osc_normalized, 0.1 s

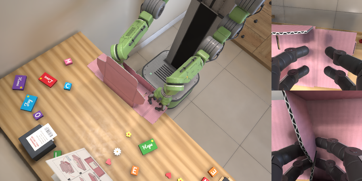R 655 -97 15, 0 -9 -100, -5 99 -9, 0, tips 19 -9 145, 18 4 144, -18 2 143, -18 -11 144. L 609 192 38, 7 -12 -99, -6 99 -13, 24, tips 18 20 146, 18 -20 146, -18 -20 147, -18 20 146. Base. Camera 1129 355 1140, -40 -24 -89, -70 70 13

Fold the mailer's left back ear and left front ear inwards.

[0.002, 0.002, -0.001, 0.000, 0.000, 0.000, 1.00, 0.000, 0.000, 0.000, 0.000, 0.000, 0.000, 0.000, 0.000, 0.000, 0.000, 0.000, 0.000, 0.044, -0.121, -0.001, 0.007, -0.013, -0.001, 0.62, 0.000, 0.000, 0.000, 0.000, 0.000, 0.000, 0.000, 0.000, 0.000, 0.000, 0.000, 0.000, 0.000, 0.000, 0.000]
